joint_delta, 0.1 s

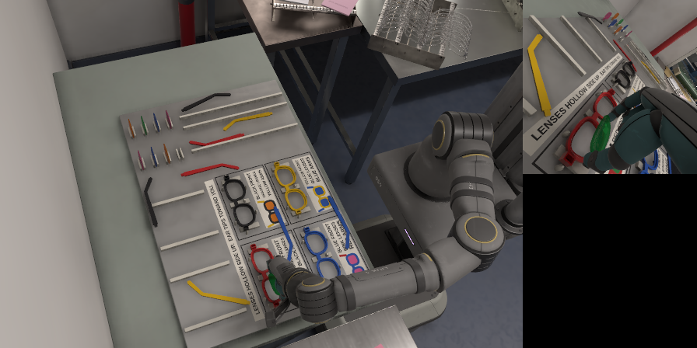R joints -67 83 -83 75 44 83 87, 514 119 56, -2 0 -100, 0 -100 0, 33, tips 13 7 105, 13 68 105, 5 37 61. Torso joints 569. Base. Camera 755 419 1088, -25 -46 -85, -93 35 9

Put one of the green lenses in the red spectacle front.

R515498507483501510495499t500501500i500500500m500500500 B500500500
